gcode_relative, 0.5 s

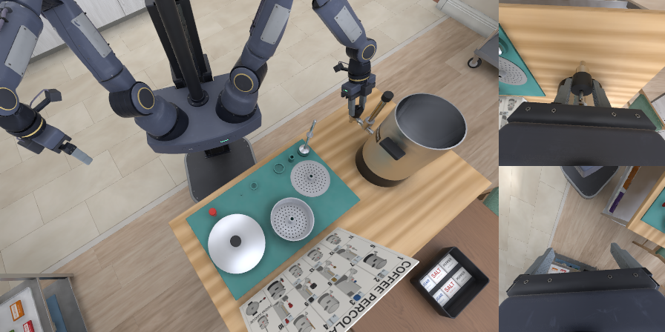R 250 -359 294, 0 0 -100, 64 77 0, 110. L 243 564 119, 39 12 -91, -29 96 0, 39. Base. Camera 680 55 872, -40 8 -91, 27 96 -3

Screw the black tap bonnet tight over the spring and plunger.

T2 G91 G1 X1.8 Y4.2 Z-0.2 A0.0 B-0.1 C-54.6 S28.9
